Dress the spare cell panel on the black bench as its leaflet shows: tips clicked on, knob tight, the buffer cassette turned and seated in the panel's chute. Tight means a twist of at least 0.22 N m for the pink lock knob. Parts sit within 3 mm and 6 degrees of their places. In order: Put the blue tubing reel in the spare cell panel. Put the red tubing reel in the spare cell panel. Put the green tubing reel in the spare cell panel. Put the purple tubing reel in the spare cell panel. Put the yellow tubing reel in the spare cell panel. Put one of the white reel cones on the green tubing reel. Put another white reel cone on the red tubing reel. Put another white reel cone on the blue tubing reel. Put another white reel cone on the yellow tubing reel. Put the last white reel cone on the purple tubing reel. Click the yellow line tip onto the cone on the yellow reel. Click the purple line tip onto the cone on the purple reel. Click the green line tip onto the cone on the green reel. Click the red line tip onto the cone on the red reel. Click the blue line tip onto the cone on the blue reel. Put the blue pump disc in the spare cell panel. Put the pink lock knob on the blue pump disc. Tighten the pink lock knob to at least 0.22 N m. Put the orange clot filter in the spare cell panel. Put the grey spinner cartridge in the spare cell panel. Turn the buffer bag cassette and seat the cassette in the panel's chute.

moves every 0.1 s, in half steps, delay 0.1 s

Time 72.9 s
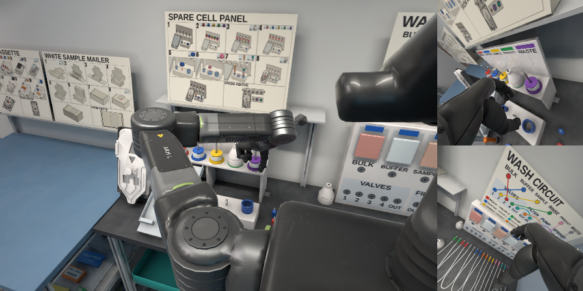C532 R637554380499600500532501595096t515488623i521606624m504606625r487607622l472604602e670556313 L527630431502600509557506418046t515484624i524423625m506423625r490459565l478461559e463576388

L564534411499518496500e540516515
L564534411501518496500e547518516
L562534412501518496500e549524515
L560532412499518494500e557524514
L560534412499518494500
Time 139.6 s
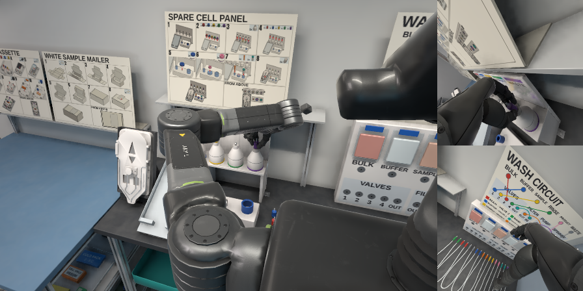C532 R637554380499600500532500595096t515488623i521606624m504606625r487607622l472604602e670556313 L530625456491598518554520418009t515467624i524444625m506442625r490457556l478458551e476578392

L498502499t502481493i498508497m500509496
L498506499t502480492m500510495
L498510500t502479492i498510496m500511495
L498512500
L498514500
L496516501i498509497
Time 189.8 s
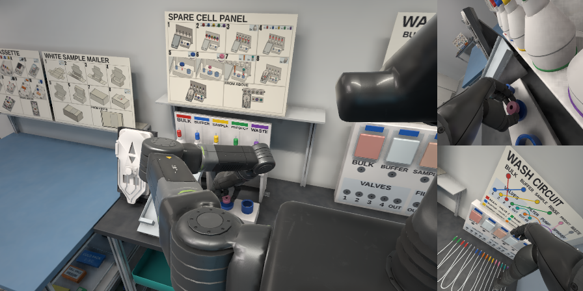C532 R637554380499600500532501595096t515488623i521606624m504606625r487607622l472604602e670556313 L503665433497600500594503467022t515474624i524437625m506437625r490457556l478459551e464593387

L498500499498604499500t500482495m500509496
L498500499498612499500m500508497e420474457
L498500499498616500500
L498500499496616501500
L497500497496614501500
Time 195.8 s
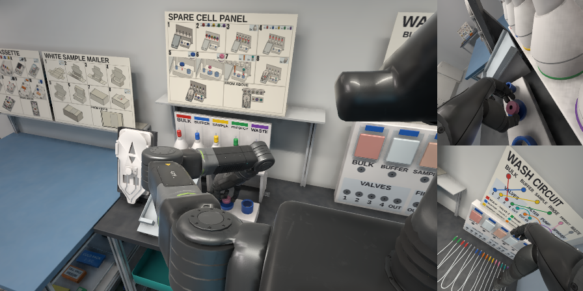C532 R637554380499600500532500595096t515488623i521606624m504606625r487607622l472604602e670556313 L503665433500600500598500481031t515477624i524431626m507430625r490460566l478461560e464598386

L501496498498508500500t500501500i500506500m500505500
L500496498498516500500i500502500m500505500
L500498498500530500500t500499500m500501500
L502498500500562500500t500491498i499505498m500503498r500500499l501500499
L502498500500596498500t501485496i498508497m500505497r500500497l501500497e434472474
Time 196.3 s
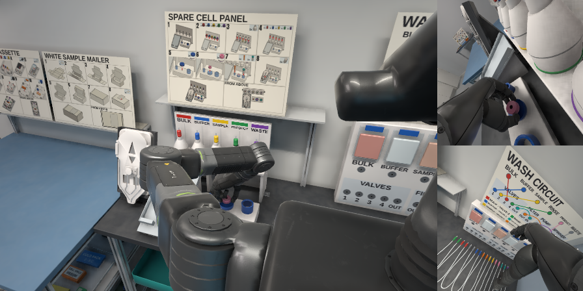C532 R637554380499600500532501595096t515488623i521606624m504606625r487607622l472604602e670556313 L503665432499600499596500471026t515476625i524435626m506436626r490460566l478461560e463598386

L501498498500612498500t501487497
L500496498500616498500r500500497l501500497
L500496498500616498500t500488497m500506498r500500497l501499497e418470447
L500496498500618498500t500486497i499508498m500507498
L499496496501616498500t500484496i499509498r500500497l500500498
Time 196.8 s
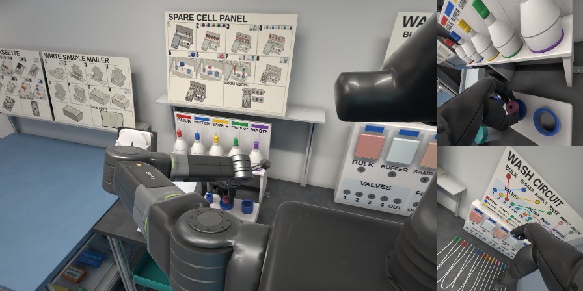C532 R637554380499600500532501595096t515488623i521606624m504606625r487607622l472604602e670556313 L503665433499600499536499407022t516473624i524437625m506436625r490460562l479461556e445591376

L499496496500610498500t500483495m499508497r500499497l500500498e451472458
L499496496500592498500t499484495l500500498
L500498498500572498500i498510497r500499497l500499498
L500498498500562498500e495480497
L498496499500558498500
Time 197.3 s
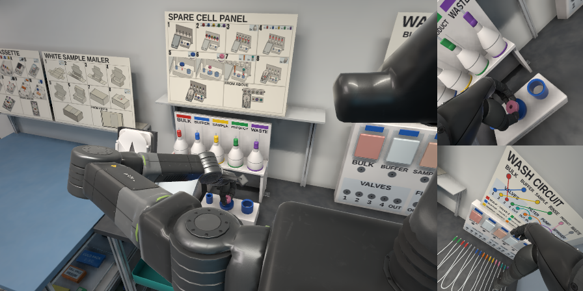C532 R637554380499600500532501595096t515488623i521606624m504606625r487607622l472604602e670556313 L503665432499600499452499412021t516472624i524436626m505436625r490459558l479460553e434585368

L498496499500556500500r500499499l500499499
L498496499500556500500
L498496500500556500500
L498496500500556500500t499485496r499499499l500499500e510528508
L498496500498566500500e517546510
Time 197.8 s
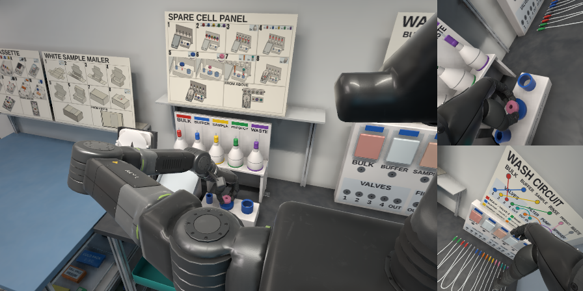C532 R637554380499600500532501595096t515488623i521606624m504606625r487607622l472604602e670556313 L503665432499600500416499445021t516472624i524436626m505436625r490458556l478459551e435584369

L498496500498582499500e532558521
L498496500498598499500
L498496500498606499500
L498496500498612499500t497485496m501508497r500499500
L498496500498608499500
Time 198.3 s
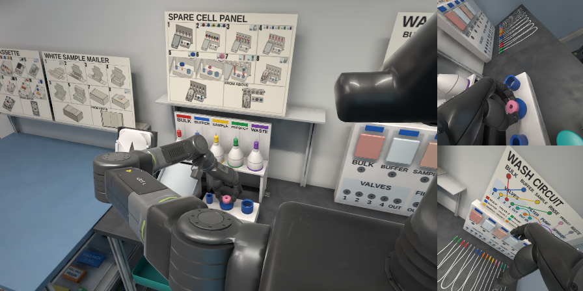C532 R637554380499600500532500595096t515488623i521606624m504606625r487607622l472604602e670556313 L503665432499600500403499524021t516472624i524436626m505436625r490457556l478458551e449596378

L500496500498588500500
L500496500498552500500
hold
hold
hold
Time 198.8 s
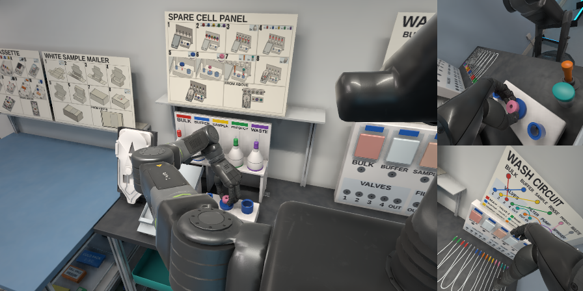C532 R637554380499600500532501595096t515488623i521606624m504606625r487607622l472604602e670556313 L503665432500600499426501568021t516472624i524436626m506435625r490457556l478458551e460598384

L500496500500496502500t497487496i499509497m500507497
L500496500500492502500t499495499i499504499m500503499e494492499
L500496500500484500500t500501500i500499500m500499500
L500496500500472500500
L500498498500438500500t500502500i499499500m500499500
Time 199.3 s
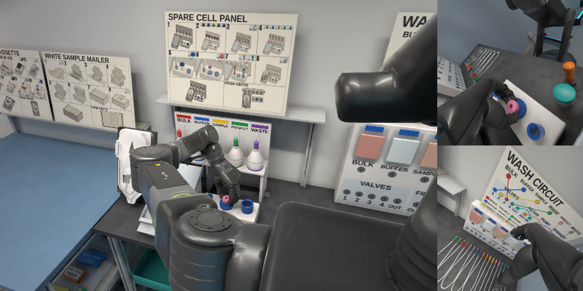C532 R637554380499600500532501595096t515488623i521606624m504606625r487607622l472604602e670556313 L503665433500600500423500564023t516472624i525435626m507434625r490457556l478458551e459597384

L500498498500406502500t500502500i499498500m500498500
L497496497500386500500t500504500i499497500m500496500e408480441
L499496496500384498500t500503500m500497500
L501496496500400498500i500498499e440468452
L501496496500416498500
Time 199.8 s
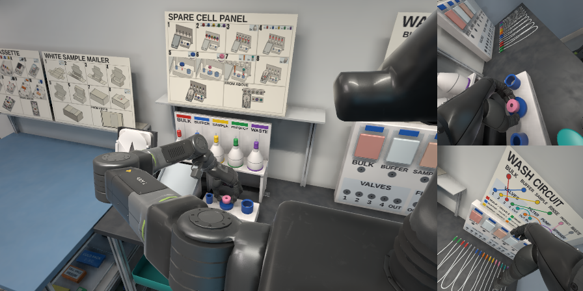C532 R637554380499600500532500595096t515488623i521606624m504606625r487607622l472604602e670556313 L503665433498600500400498494031t516476624i524430626m507430625r490457556l478458551e441593373

L503496497500426500500i500498500r500501502l500501501
L501498498500432500500i500499500r500502503l501502503
L501498498502438500500r500502506l501502506e488478491
L501496496502440500500i500501500r500500504l500501504
L501496496500442500500r500501503l500500502
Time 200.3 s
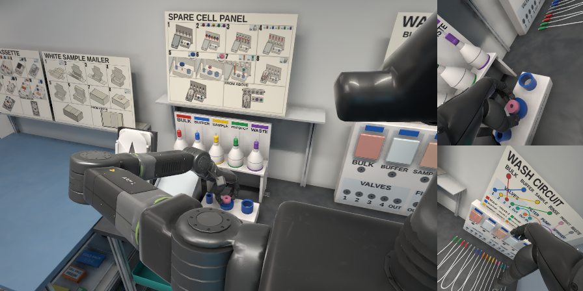C532 R637554380499600500532501595096t515488623i521606624m504606625r487607622l472604602e670556313 L503665433499600499423499436032t515477624i524429625m507430626r490459559l478460554e434588367

L501498498500436500500r500500502l500500502
L502498500500428500500r500500502
L502498500502424500500r500500502
L500496500502412501500r500500502l501500502e529518526
L500496500502398501500
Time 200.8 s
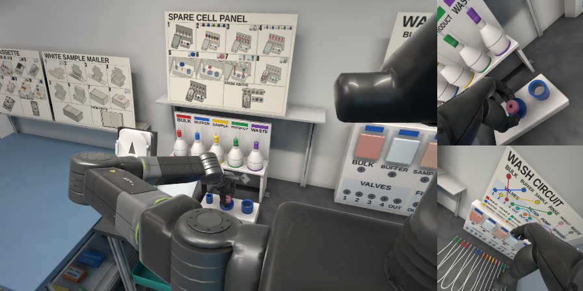C532 R637554380499600500532501595096t515488623i521606624m504606625r487607622l472604602e670556313 L503665432500600499470499405032t515477624i524430626m507430626r490459564l478460558e435589367

L502496501502386501500
L502498500500382502500r500501501l500501501e577528558
L502498500500382502500
L501498498500382502500
L499498496499388502500e586528542
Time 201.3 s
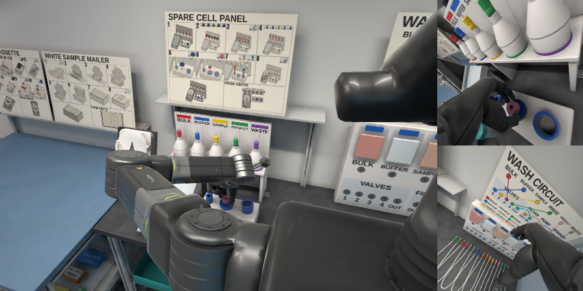C532 R637554380499600500532501595096t515488623i521606624m504606625r487607622l472604602e670556313 L503665433500600500560500420032t515477624i524430626m507430626r490460566l478461560e449595379

L499498496499396502500
L501498496499422502500
L501500496498462500500
hold
hold
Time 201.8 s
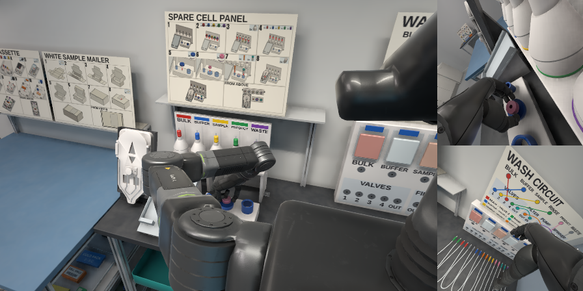C532 R637554380499600500532501595096t515488623i521606624m504606625r487607622l472604602e670556313 L504665433499600500598500481032t515477624i524430626m507430626r490460566l478461560e465601385

L498498499500500500500
L500498498i500502500m500501500
Lt500495500i500506500m500506500
L500498498
Li500506500m500506500
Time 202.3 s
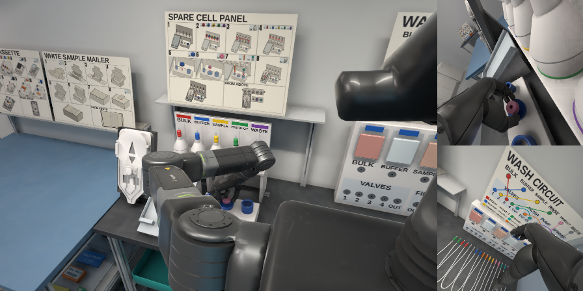C532 R637554380499600500532500595096t515488623i521606624m504606625r487607622l472604602e670556313 L503665433500600500598500481030t516476624i524432626m507431626r490460566l478461560e465601385

Lt499501500i500506500m500501500
L500498498500502500500t499499499i500502499m500502499
L500498498500504500500t500491498i499504498m500504498r500500499l501499499
L500498498500512500500t501484496i499506497m499507497r500500497l501500497
L500496498500522500500t501483496m499507497
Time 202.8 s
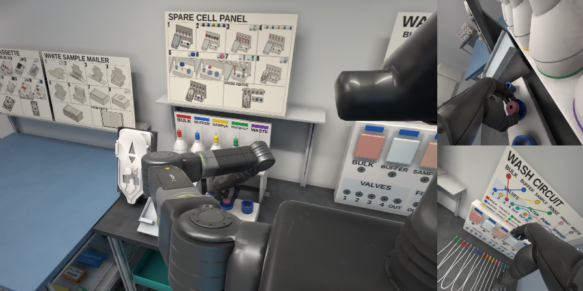C532 R637554380499600500532501595096t515488623i521606624m504606625r487607622l472604602e670556313 L503665433500600499598500479023t516474624i524437625m507436625r490460566l479461559e464601385

L500496498500550500500i499507498r500500497l501500497
L500496498500584500500t500485496r500500497l501500497e442474479
L498496499500608498500
L498496499500616498500t500484495i498508498m500508497r500500497l500500498
L498496499500616500500t500483495r500499497l500500498e417464451
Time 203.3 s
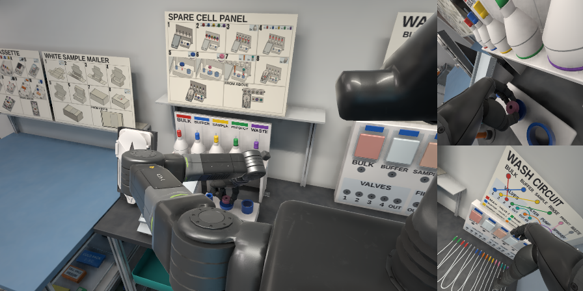C532 R637554380499600500532501595096t515488623i521606624m504606625r487607622l472604602e670556313 L503665433500600499560499420021t516473624i524437625m506436625r490460561l479461555e450596379

L498498499500616500500l500500498
L498496499500616498500r500499497l500499498
L498498499500614498500
L498498499500602498500e462466468
L496496499501584498500r500499499l500499499
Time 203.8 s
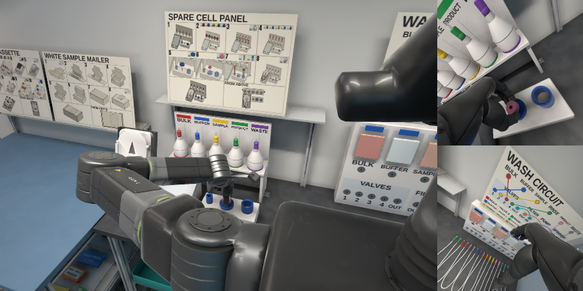C532 R637554380499600500532501595096t515488623i521606624m504606625r487607622l472604602e670556313 L504665432498600499476498403021t516473624i523437625m506436625r490459557l479460552e437590369

L496496499500568498500
L496498499500562498500
L496498501500560498500t499484495r499499499l500499499
L496496501500558498500
L496498501500558500500
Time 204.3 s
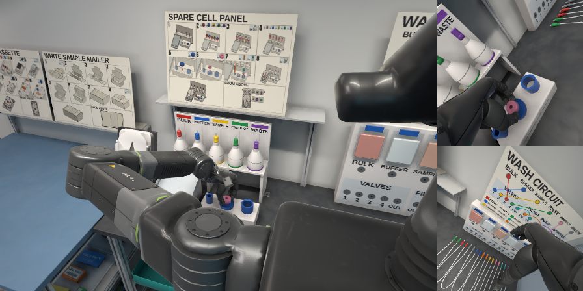C532 R637554380499600500532501595096t515488623i521606624m504606625r487607622l472604602e670556313 L503665432499600499426499433021t516473624i523437625m506436625r490458556l478459551e434585367

L496498501500558500500e510526506
L497496503500568500500e520542514
L499496502500584498500e534556523
L499496502500598498500t497484495i499509497r500499500
L499498502498608499500
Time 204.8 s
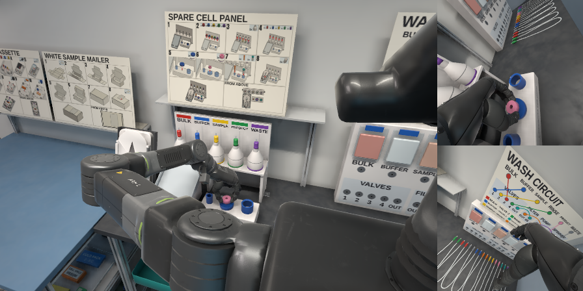C532 R637554380499600500532500595096t515488623i521606624m504606625r487607622l472604602e670556313 L503665432499600500401499487021t517472624i524436626m506436625r490458556l478458551e438592370

L499496502498610499500
L499496502498608499500
L500496502500588500500
L500496502500550500500
hold
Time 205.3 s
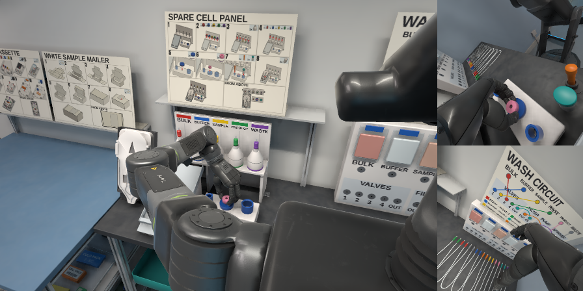C532 R637554380499600500532501595096t515488623i521606624m504606625r487607622l472604602e670556313 L503665432500600500424500565021t516472624i524436625m506435625r490457556l478458551e457599383

hold
hold
L502496501500496502500t499488497i499508498m500508498
L502496501500492502500t499495499i499503499m500503499
L500496502500484500500t500501500i500499500m500499500e487492495
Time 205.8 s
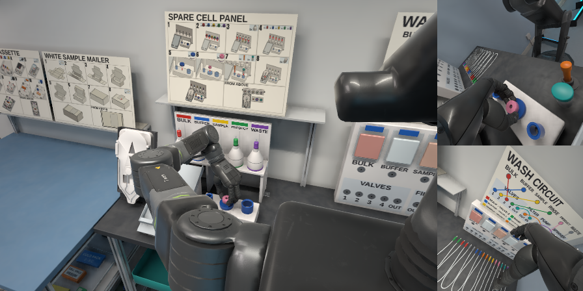C532 R637554380499600500532500595096t515488623i521606624m504606625r487607622l472604602e670556313 L503665432499600500426500567021t515472624i524436625m506435626r490457556l478458551e460599384

L500496500500470500500t500501500i500499500
L500496500500436500500t500502500i500498500m500499500
L502498500500404500500t500502500i500498500m500499500
L500496498502386500500t500503500i499498500m500498500e408482439
L500496498502384500500t500501500
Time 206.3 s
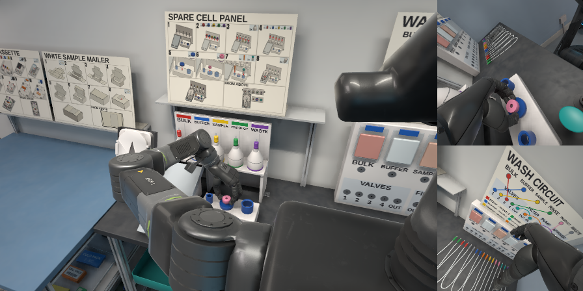C532 R637554380499600500532501595096t515488623i521606624m504606625r487607622l472604602e670556313 L503666433498600500403498524027t515474624i525432626m506432626r490457556l478458551e449598378

L501494498501398498500
L503496497501412498500i500500499
L502496500501424498500
L501498498500428498500
L501498498500432498500i500498500m500499499r500501501l500501501
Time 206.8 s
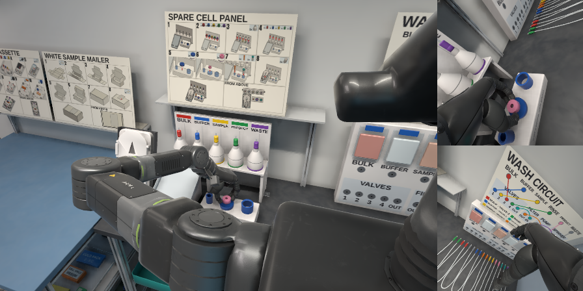C532 R637554380499600500532501595096t515488623i521606624m504606625r487607622l472604602e670556313 L503665433499600500415499447029t515475624i524432625m506431626r490457556l478458551e435592367

L501496498502434500500t500501500r500501502
L501496498502432500500r500502506l500501504
L501498498500428500500r500501504
L502498500500422500500r500503504l501500505
L502498500502414501500r500502503l501501504
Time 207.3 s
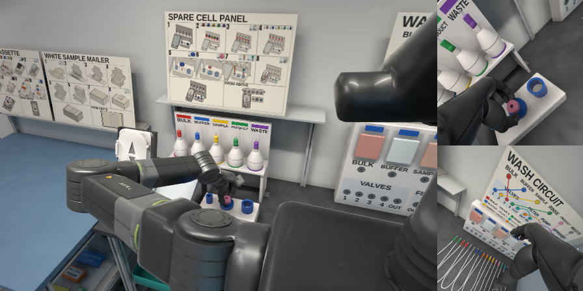C532 R637554380499600500532501595096t515488623i521606624m504606625r487607622l472604602e670556313 L503665432500600499459499409031t515476624i524430625m506430625r490459561l478460554e433592365

L500496500502400501500r500501503l501500503
L500496502502388501500e558532548
L502498500500382502500r500500502l500500502
L502498500500382502500r500500502
L501498498499382502500
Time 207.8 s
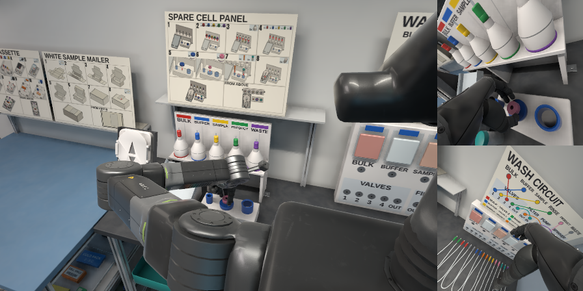C532 R637554380500600500532500595096t515488623i521606624m504606625r487607622l472604602e670556313 L503665433500600500546500411031t515476624i524430625m506430625r490461565l478460559e443599373

L500498498499384502500r500499501l501501501e590532545
L499498496499392502500l501501500
L499498496499410502500e568514529
L501498496499450502500
hold
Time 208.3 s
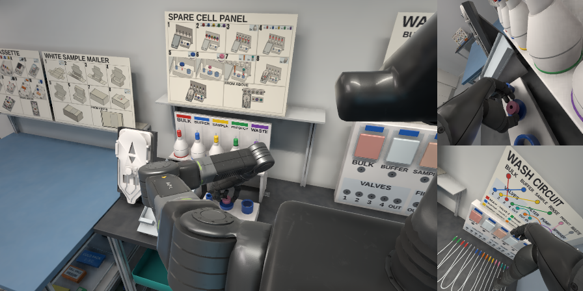C532 R637554380499600500532501595096t515488623i521606624m504606625r487607622l472604602e670556313 L503665433500600500598500478032t515476624i524430625m506430625r490460566l479461560e463607383

L499498496500498500500
hold
Lm500501500
Lt500497500i500504500m500504500
hold
